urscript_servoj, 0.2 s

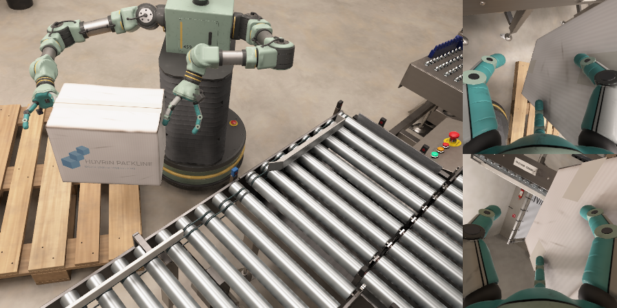R joints 35 75 -31 95 -76 21 55, 620 -449 818, 91 37 -18, -37 93 4, 135, tips 0 -75 146, 66 39 146, -65 37 146. L joints 107 20 -94 103 -134 81 37, 589 -26 837, 59 -27 -76, 65 -40 65, 119, tips 0 68 147, 59 -34 147, -57 -35 146. Torso joints 96. Camera 1605 126 1788, -69 3 -73, -5 99 9
servoj([0.6061, 1.3084, -0.5423, 1.6552, -1.3263, 0.3728, 0.9564]) # right
rq_move(14) # right
set_thumb([0.000, -0.075, 0.146]) # right
set_index([0.066, 0.039, 0.146]) # right
set_middle([-0.065, 0.037, 0.146]) # right
servoj([1.8606, 0.3460, -1.6390, 1.8005, -2.3375, 1.4079, 0.6481]) # left
rq_move(41) # left
set_thumb([0.000, 0.068, 0.147]) # left
set_index([0.059, -0.034, 0.147]) # left
set_middle([-0.057, -0.035, 0.146]) # left
set_torso([0.096])

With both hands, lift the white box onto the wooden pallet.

servoj([0.2561, 1.2789, -0.2669, 1.6455, -1.0728, 0.3055, 0.6743]) # right
rq_move(0) # right
set_index([0.058, 0.065, 0.140]) # right
set_middle([-0.079, 0.074, 0.127]) # right
servoj([1.7622, 0.2276, -1.6508, 1.7279, -2.4163, 1.3215, 0.6806]) # left
rq_move(0) # left
set_thumb([0.000, 0.086, 0.142]) # left
set_middle([-0.098, -0.029, 0.131]) # left
